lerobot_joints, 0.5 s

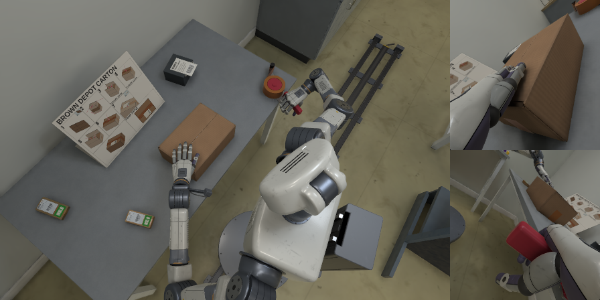R joints 147 128 -146 42 118 -102 -131, 151 -613 -25, 21 32 -92, 47 79 39, 27, tips 40 9 123, 22 50 120, 5 52 116, -12 52 114, -25 54 107. L joints 30 20 -61 105 37 -44 -1, 445 -113 65, 16 -32 -93, -39 85 -36, 29, tips 56 -104 74, 27 -143 97, 4 -154 102, -18 -145 97, -40 -123 85. Torso joints 718. Base. Camera 167 217 1227, 14 -37 -92, -91 -40 3
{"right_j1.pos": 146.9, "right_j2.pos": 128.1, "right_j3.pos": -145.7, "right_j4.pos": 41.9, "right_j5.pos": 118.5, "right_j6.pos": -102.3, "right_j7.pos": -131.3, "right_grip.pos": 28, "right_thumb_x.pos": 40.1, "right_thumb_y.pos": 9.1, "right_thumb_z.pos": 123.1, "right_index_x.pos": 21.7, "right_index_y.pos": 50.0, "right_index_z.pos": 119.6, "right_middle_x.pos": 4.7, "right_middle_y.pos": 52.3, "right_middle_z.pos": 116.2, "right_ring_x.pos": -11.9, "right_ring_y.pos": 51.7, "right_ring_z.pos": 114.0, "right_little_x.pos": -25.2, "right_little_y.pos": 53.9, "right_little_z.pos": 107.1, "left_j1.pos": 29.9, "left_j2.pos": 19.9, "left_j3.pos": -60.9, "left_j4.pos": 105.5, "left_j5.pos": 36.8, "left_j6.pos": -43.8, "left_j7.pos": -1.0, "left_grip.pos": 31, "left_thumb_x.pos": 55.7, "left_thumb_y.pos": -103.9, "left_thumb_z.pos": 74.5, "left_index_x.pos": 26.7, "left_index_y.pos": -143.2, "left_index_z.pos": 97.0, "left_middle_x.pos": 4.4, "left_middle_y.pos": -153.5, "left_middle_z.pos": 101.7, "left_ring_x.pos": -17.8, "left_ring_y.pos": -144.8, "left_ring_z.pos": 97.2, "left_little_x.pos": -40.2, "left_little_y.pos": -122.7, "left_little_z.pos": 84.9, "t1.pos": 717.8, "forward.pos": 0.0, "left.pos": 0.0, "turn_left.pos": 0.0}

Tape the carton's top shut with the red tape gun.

{"right_j1.pos": 147.2, "right_j2.pos": 128.1, "right_j3.pos": -145.9, "right_j4.pos": 41.5, "right_j5.pos": 118.4, "right_j6.pos": -102.4, "right_j7.pos": -131.4, "right_grip.pos": 9, "right_thumb_x.pos": 40.6, "right_thumb_y.pos": 8.9, "right_thumb_z.pos": 123.2, "right_index_x.pos": 18.8, "right_index_y.pos": 32.4, "right_index_z.pos": 105.7, "right_middle_x.pos": 5.1, "right_middle_y.pos": 31.8, "right_middle_z.pos": 96.6, "right_ring_x.pos": -8.4, "right_ring_y.pos": 30.3, "right_ring_z.pos": 96.2, "right_little_x.pos": -16.8, "right_little_y.pos": 33.5, "right_little_z.pos": 93.0, "left_j1.pos": 30.6, "left_j2.pos": 19.4, "left_j3.pos": -61.6, "left_j4.pos": 104.5, "left_j5.pos": 37.1, "left_j6.pos": -46.1, "left_j7.pos": -0.9, "left_grip.pos": 15, "left_thumb_x.pos": 55.8, "left_thumb_y.pos": -104.2, "left_thumb_z.pos": 74.6, "left_index_x.pos": 26.8, "left_index_y.pos": -139.4, "left_index_z.pos": 101.0, "left_middle_x.pos": 7.4, "left_middle_y.pos": -137.5, "left_middle_z.pos": 115.7, "left_ring_x.pos": -17.4, "left_ring_y.pos": -145.3, "left_ring_z.pos": 98.4, "left_little_x.pos": -40.2, "left_little_y.pos": -122.7, "left_little_z.pos": 84.9, "t1.pos": 717.3, "forward.pos": 0.0, "left.pos": 0.0, "turn_left.pos": 0.0}
